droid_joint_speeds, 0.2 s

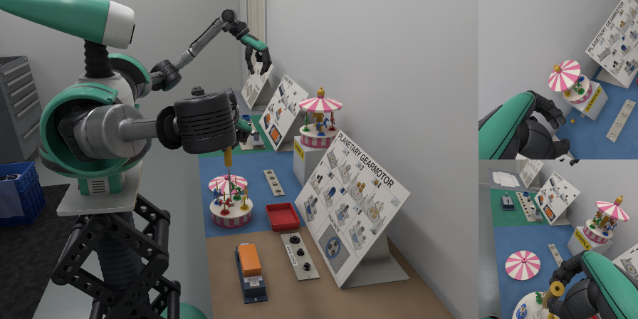R joints 109 39 -105 126 -100 41 -125, 341 64 1065, -22 22 -95, 70 71 0, 17, tips 14 29 124, 24 60 126, 6 62 125, -10 43 56, -22 42 51. L joints 65 65 -24 89 82 -93 -11, 503 400 1215, 1 1 -100, -90 43 0, 21, tips 14 -28 125, 23 -64 126, 7 -65 125, -10 -40 66, -21 -39 59. Torso joints 322. Base. Camera 241 -984 1512, 11 90 -43, 99 -15 -4

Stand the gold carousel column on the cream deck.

[-0.04, -0.01, -0.03, 0.00, -0.07, -0.02, 0.03, 0.98, 0.000, 0.000, 0.000, 0.000, 0.000, 0.000, 0.000, 0.000, 0.000, 0.000, 0.000, 0.000, 0.000, 0.000, 0.000, 0.00, 0.00, 0.00, 0.00, 0.00, 0.00, 0.00, 0.77, 0.000, 0.000, 0.000, 0.000, 0.000, 0.000, 0.000, 0.000, 0.000, 0.000, 0.000, 0.000, 0.000, 0.000, 0.000, 0.000, 0.000, 0.000, 0.00]
